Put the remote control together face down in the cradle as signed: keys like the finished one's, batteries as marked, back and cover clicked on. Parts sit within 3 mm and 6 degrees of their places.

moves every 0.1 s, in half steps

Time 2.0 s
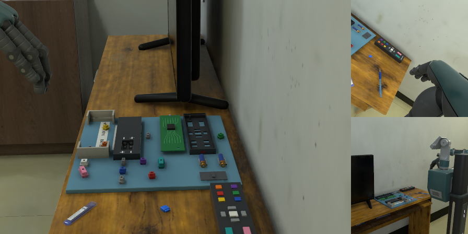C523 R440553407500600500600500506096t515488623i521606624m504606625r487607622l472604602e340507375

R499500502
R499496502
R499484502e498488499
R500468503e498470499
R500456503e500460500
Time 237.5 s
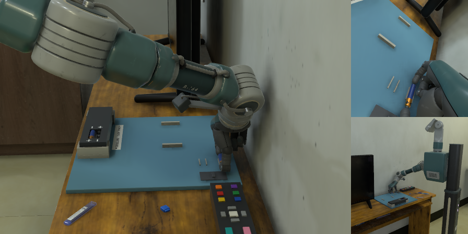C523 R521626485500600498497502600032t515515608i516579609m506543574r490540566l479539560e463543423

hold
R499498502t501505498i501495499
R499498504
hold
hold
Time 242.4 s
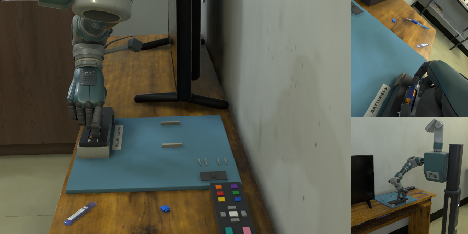C523 R456617505500600500506500400025t517520606i516574608m507545565r490542557l479541552e469532462

R498510499
Rt499503499i500496499
hold
hold
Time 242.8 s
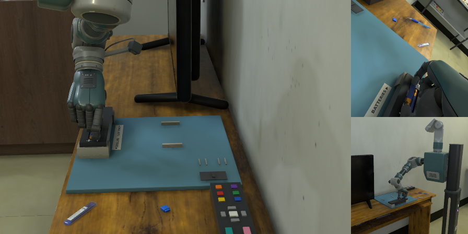C523 R456618504500600500506500400025t517520606i516574608m507545565r490542557l479541552e469533462

hold
Rt500502500i500498500
Rt501500500i500499500
Rt499499500i500501500
Rt499498500i500502500
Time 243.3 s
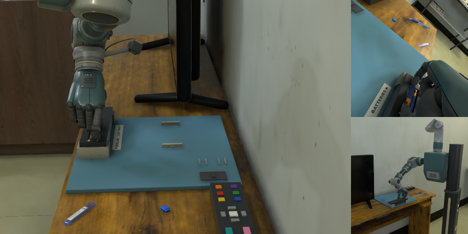C523 R456618504500600500506500400026t517519607i516575608m507545565r490542557l479541552e469533462

Rt498497501i500503500
Rt500497501
Rt501499500
hold
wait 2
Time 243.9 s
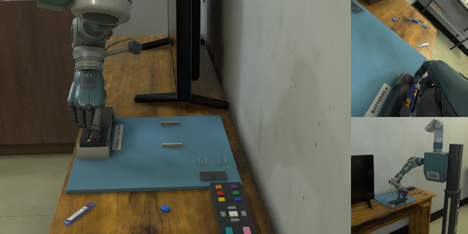C523 R456618504500600500506500400030t517516607i516578608m507545565r490542557l479541552e469533462

R496492502
R494482501500502500500
R494480501i500501500m500499503r500500502l500499502
R494488501t499499500m500499506
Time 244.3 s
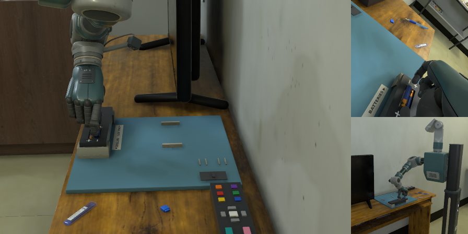C523 R456615504500600500505500400030t517516607i516578608m507544566r490542558l478540553e469532461

Rm500499507r500498506l500499505
Rm500500506r500499505
Rr500500504l501499504
Rr500500502
Rt500503499i500497499m500500501r500499502l501500502
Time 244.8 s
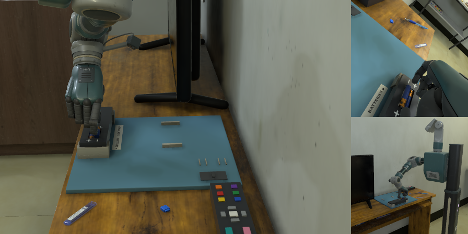C523 R455615504500600500505500400030t516515607i516579608m507543574r490541564l479539558e469531461

Rt501508499i501492499
Rt501512500i501489500r500500501
Rt501511500i501488500
Rt501507500i501490500
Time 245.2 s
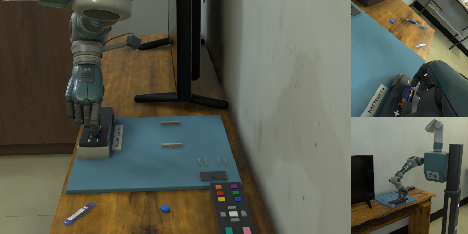C523 R455615504500600500505500400014t517526607i517568608m507543574r490540566l479539560e469532461

Rt501504500i501495500
Rt500503500i500497500
Rt500497499i501496499
Rt500507495i502488494m500500497r500500498l500500498
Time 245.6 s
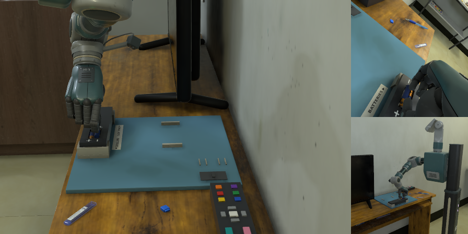C523 R455615504500600500505500400007t517530606i518561607m507543574r490540566l479539560e469532461

Rt500502500i500501500m499500500r500500501l500499500
Rt501505499i500498499m499500500r500500499l500500499
Rt500498502i499506503m500500502r500500501l500500501
R499500502
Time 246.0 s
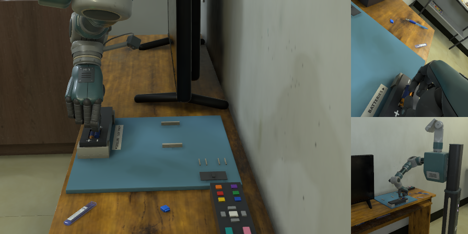C523 R455615504500600500505500400001t518534605i519558606m506543574r490540565l478539559e469532461

R499508502i499504502
R499516502
R497520500
R497518500
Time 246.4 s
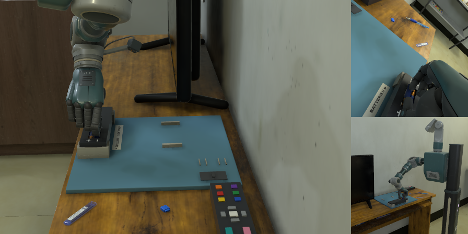C523 R456617504500600500505500400005t517532606i518562607m506543574r490540566l478539560e469533462

R497522500t500500501
R497524500
hold
Ri499501502
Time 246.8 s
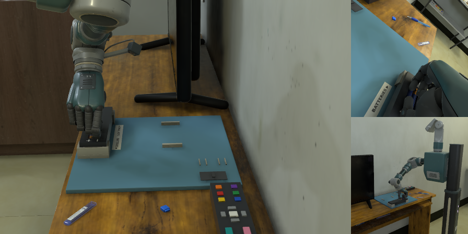C523 R456619505501600500505500400004t517533605i518561606m506543574r490540566l478539560e468534462

Rt500498503i499501503
Ri499502503
Ri499502504
hold
Rt500497504
Ri499503504
hold
Ri499503504
Rt500496504
Ri499504504
hold
Rt500495504
Ri499504505
Ri499505505
Rt500494504
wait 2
Rt500494504
Ri498506505
Rt500493504
Ri498507505
hold
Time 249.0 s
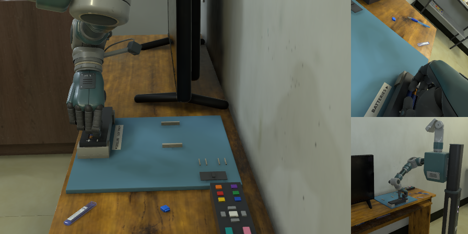C523 R456618505501600500505500400004t518533606i518560608m506543574r490540566l478539560e468534462

hold
R496514499t500492504i498509505
R496498499499502502500i498509504
R497478498499504502500i498510504
R505468493500520500500t500495502e506480485
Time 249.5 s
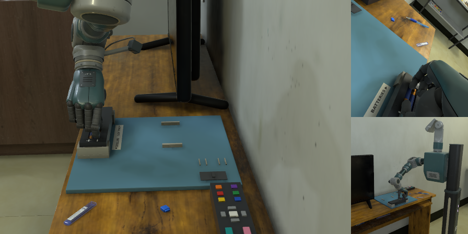C523 R456617504500600499504499400014t517526610i517568611m506543574r490540566l478539560e469533461

R514468490501540498500t500503498i500498498
R525480486500560500500t500505497i501494497
R531490483500572500500t500505497i501494497
R535496481500578500500t500503498i501496498
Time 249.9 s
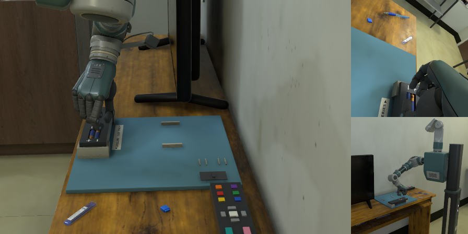C523 R461612502501600499465500406009t517529607i517565609m506543574r490540566l478539560e470532454

R534500482500580500500e500508454
R533500481500580500500e499508453
R534498482500578500500e497508452
R534500480500578500500e495508448
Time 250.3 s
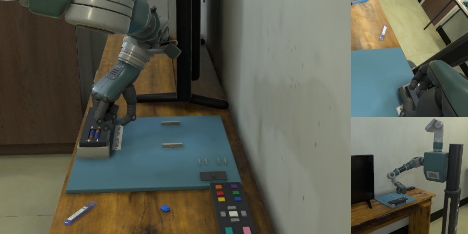C523 R468612498501600499420500440007t517531606i518563608m506543574r490540566l478539560e470534444

R534500482500578500500e493508447
R534500482501578498500e491506443
R534500482501578498500e490506442
R533498481501578498500e488504440
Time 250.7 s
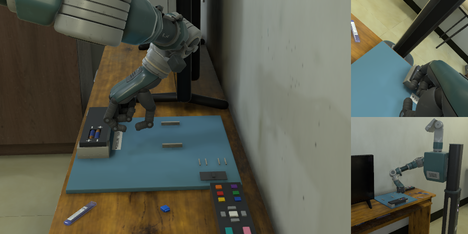C523 R476612494501600499400501493007t517531606i518563608m506543574r490540566l478539560e468535433

R533500481500578500500e485504441
R534498480500578500500e480500435
R534500480501578498500e479502436
R533498481501578498500e477500438
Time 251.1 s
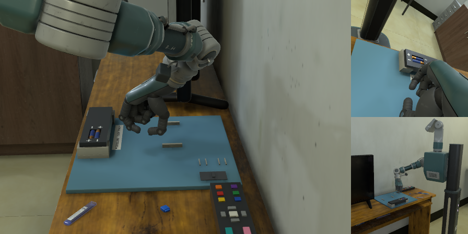C523 R483612489501600498412501548007t517531606i518563608m506543574r490540566l478539560e465535419

R533500481501578498500e475498438
R534498482501580498500e472494439
R533498481503580500500e473494444
R531498483502578501500e472490449
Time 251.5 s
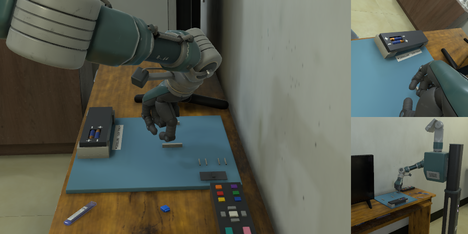C523 R491612485500600499452501588007t517531606i518563608m506543574r490540566l478539560e459533407

R533500481500578500500e477488457
R534498482500578497500e477484460
R533498481501578498500e481476465
R529498483501574498500e489476478
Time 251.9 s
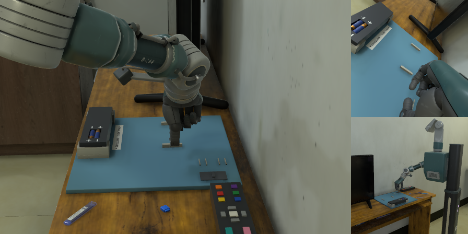C523 R498612481500600499507501600007t517531606i518563608m506543574r490540566l478539560e455530398

R528500485500570500500e495474487
R525498488500566500500e495480489
R525498488502564501500e489506488
R524498487500564500500e481534485
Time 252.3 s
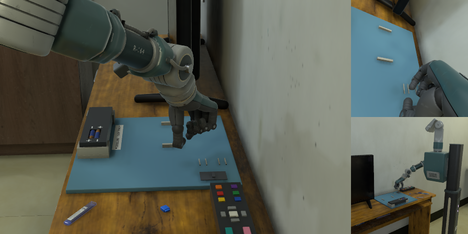C523 R504612478500600499552501586007t517531606i518563608m506543574r490540566l478539560e453527396

R529500483500570500500
R534500482501576498500
R534500482501578498500
R533502484498578499500
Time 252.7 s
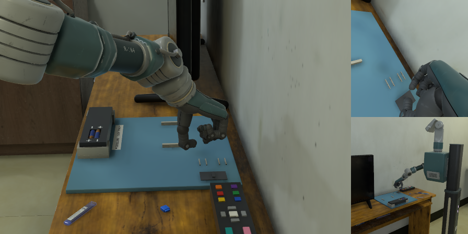C523 R510612475499600500587501549007t517531606i518563608m506543574r490540566l478539560e451534395

R530510485498572499500
R526520487500562500500
R516530491500542500500
R507532497500522500500
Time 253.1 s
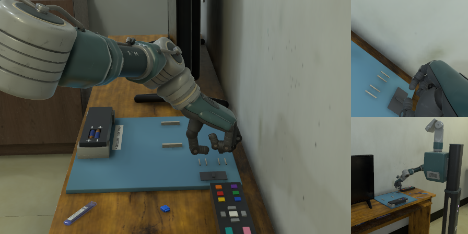C523 R516616472499600500600501507007t517531606i518563608m506543574r490540566l478539560e453540401

R500522500498508499500e505508511
R500508500e504498505
hold
hold
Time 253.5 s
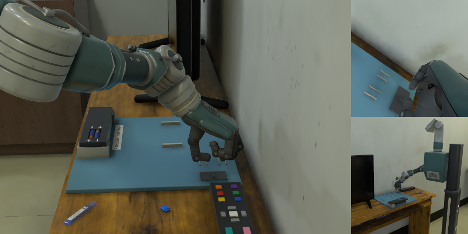C523 R517619471500600499600500504007t517531606i518563608m506543574r490540566l478539560e454541402

hold
hold
R494516501
R493534500
R493538500
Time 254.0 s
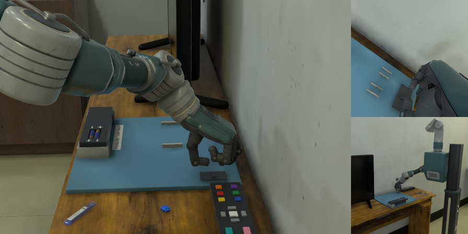C523 R516622471500600499600500504007t517531606i518563608m506543574r490540566l478539560e454543403

R497528500
R497514500
R497504500500500500500
hold
hold
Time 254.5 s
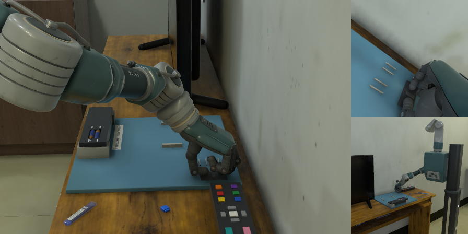C523 R516626471500600499600500504007t517531606i518563608m506543574r490540566l478539560e453545404

R499470502
R495444504500496500500
R478432511500484500500
R458442522500470500500e492466470
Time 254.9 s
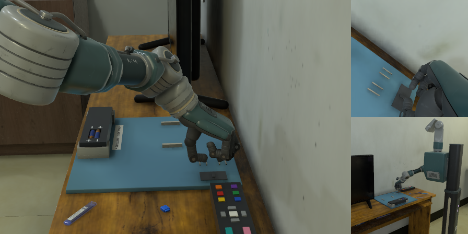C523 R515619472500600499600500506007t517531606i518563608m506543574r490540566l478539560e453541401

R438462533500456500500e491470474
R428480540500448500500
R424492542499444502500
R423498541499442502500
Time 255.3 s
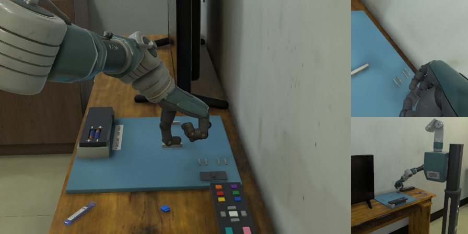C523 R501612479500600499591501542007t517531606i518563608m506543574r490540566l478539560e451537396

R423500541502442501500
R421500543502444501500
R423498544500444500500
R423498544500444500500e513482509
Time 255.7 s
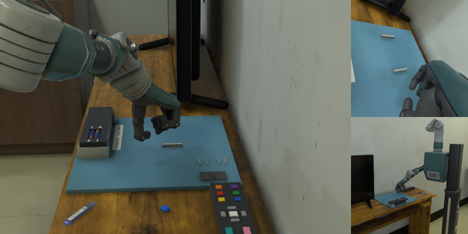C523 R485613488500600498566501575007t517531606i518563608m506543574r490540566l478539560e451535395

R423500544502444501500e517482514
R423500541502444501500
R423500541500444500500
R424498542500444500500
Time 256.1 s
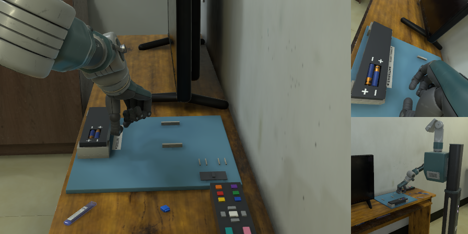C523 R469613496500600499531501595007t517531606i518563608m506543574r490540566l478539560e454532399

R429502538499448502500
R440506534499456502500
R457510523500468500500
R472512515500480500500
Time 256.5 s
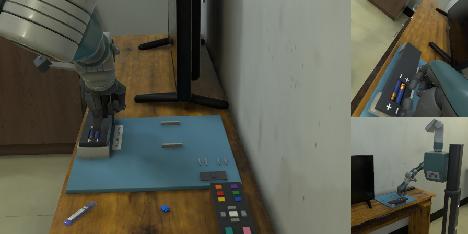C523 R457614503500600498500502600007t517531606i518563608m506543574r490540566l478539560e459530406

R487510505
hold
hold
hold
R499510504
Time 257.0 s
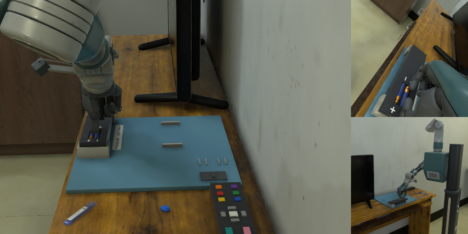C523 R455615504499600498496502600007t517531606i518563608m506543574r490540566l478539560e460531407

R499522504
R500524503
R500520500
R499516502
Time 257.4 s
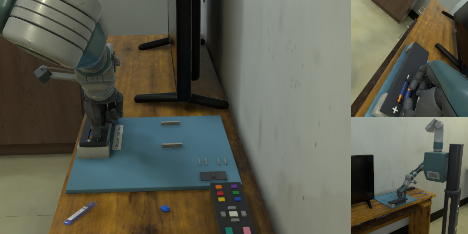C523 R456619504499600499496501600007t517531606i518562607m506543574r490540566l478539560e460533408

R497520500500500500500t500498500
R498524499t501504499i501495499m500500498r500500498l501500498
R498528499t501509497i501491497m500500497r500500497
Rt501512496i501489496m500500497l501500497
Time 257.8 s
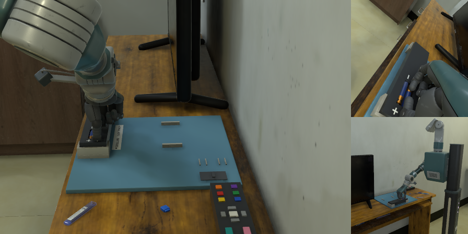C523 R456620505500600500496500600002t518534603i519559604m506543573r490540564l479539558e460534409

Rt501508498i501493498m500500497r500500497
R498524489t500502501i500498501m500500497r500500497l501500497
Rt500498502i500501502m500500497r500500497
Rt499495503i499502503m500500497r500500497l500500498
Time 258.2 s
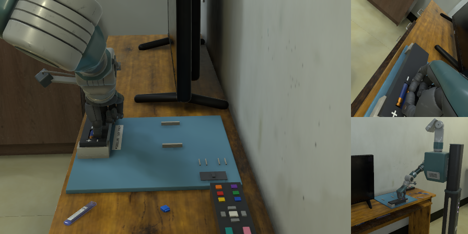C523 R456620506500600501495499600000t518541602i519556603m507543569r490540561l479539555e460534409

Ri499503503m500500497r500501497l500500498
Rt500495503m500500497l500501498
Rt500494503i499503503m500501498
Rm500501500r500501500l500501500
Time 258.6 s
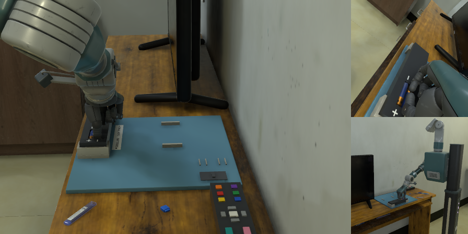C523 R456620506500600501496499600000t518539602i519558604m507544565r490541558l479540553e460534409

Rt500494503i499503503m500500502r500501502l500500502
Ri499503504m500500503r500500503
Rm500500504l500499503
Ri499504504r500500502
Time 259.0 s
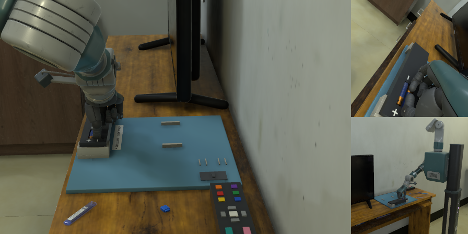C523 R456620505500600501496499600000t518537603i519558604m507544568r490541561l478540555e460534409

Rt500495503m500500503r500500502
Rr500500502l501500501
Rl501500501
Rm500500501r500500501
Rl500500501
Rm500500501r500500501
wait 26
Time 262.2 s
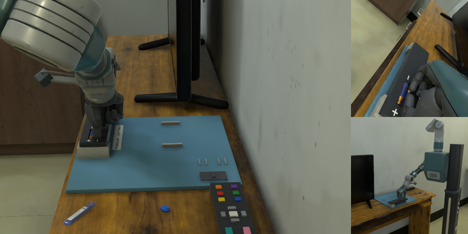C523 R456620505500600501496499600000t518537603i519558604m507544572r490541564l479539558e460534409

R499496492
R500472490e501474491
R511454491498504499500m500500501e499466484
R524452487498510499500t500498501i500501500m500500502r499500502l500500502
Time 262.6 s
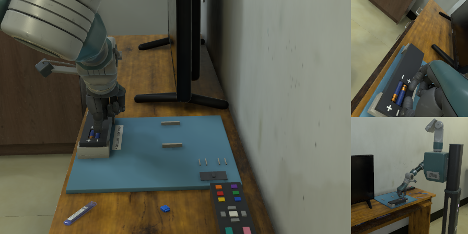C523 R458614503500600499498501600005t518533606i518562608m507544572r490541564l479539558e460530407

R552468471498520499500
R579484457500528500500
R593496450500532500500r500499501
R592500452500532500500
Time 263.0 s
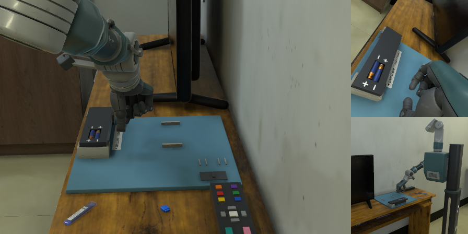C523 R475611494499600499518501598007t518531606i518563608m507544574r490540566l478539560e457526400

R579500460498528499500
R561500469498522499500e494494491
R533500484e500490497
R511500495501504498500e500496500
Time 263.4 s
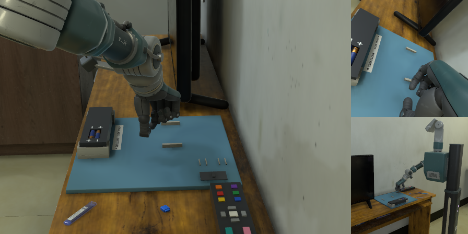C523 R486611489499600499530501595007t518531606i518563608m507544574r490540566l478539560e455525398

hold
hold
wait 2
R496502502
hold
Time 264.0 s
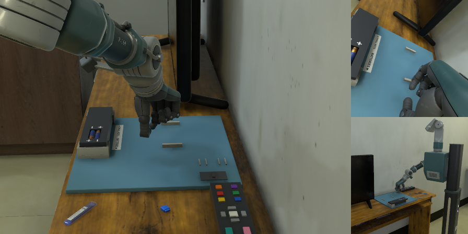C523 R486611489500600499530501595007t518531606i518563608m507544574r490540566l478539560e455525398

R496502502
hold
R497500500
hold
R506502495500510500500
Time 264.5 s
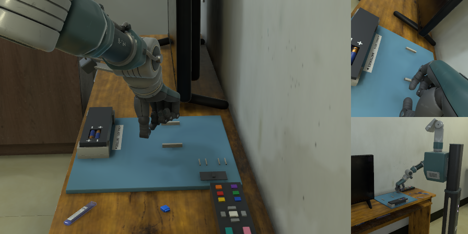C523 R485611489500600499530501595007t518531606i518563608m507544574r490540566l478539560e455525398

R521506488500528500500
R538510478500546500500
R549512471500560500500
R556516466498566499500
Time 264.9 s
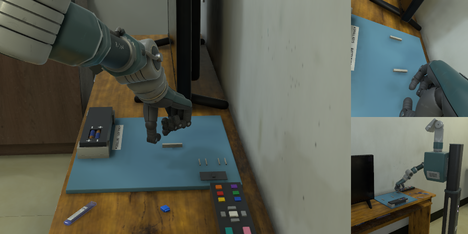C523 R493613485499600499556501583007t518531606i518563608m507544574r490540566l478539560e453529396

R557516467500570500500
R559514468500570500500
R559514468500570500500e504528515
R556516468498568499500e510524521
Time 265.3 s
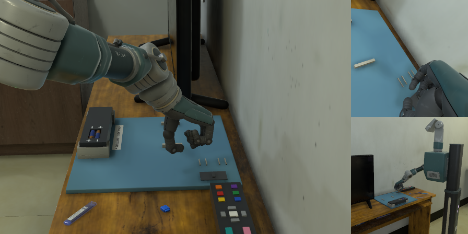C523 R504616478499600499586501551007t518531606i518563608m507544574r490540566l478539560e452536397

R553514469498564499500e512522525
R543512474500554500500e510518521
R533508481501540498500e509512519
R518506488498524499500
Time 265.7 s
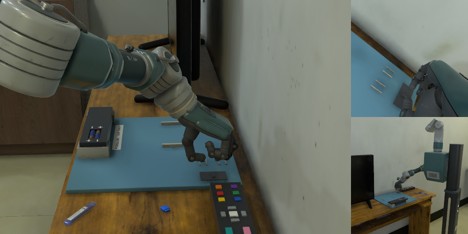C523 R515620472499600500600501508007t518531606i518563608m507544574r490540566l478539560e454540401

R507500497498510499500
hold
hold
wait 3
R500498500
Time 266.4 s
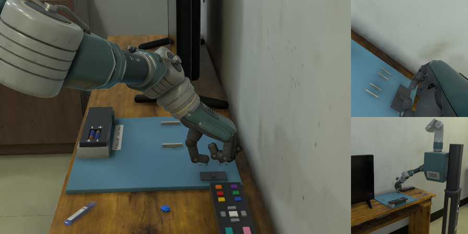C523 R516620471499600499600501504007t518531606i518563608m507544574r490540566l478539560e455540402

hold
hold
hold
R496514502
R496530502
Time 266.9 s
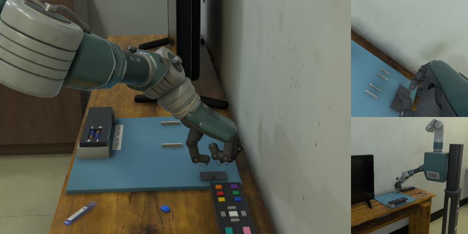C523 R516621471499600499600501504007t518531606i518563608m507544574r490540566l478539560e455540403

R496536502
R497526500
R496514502500500500500
hold
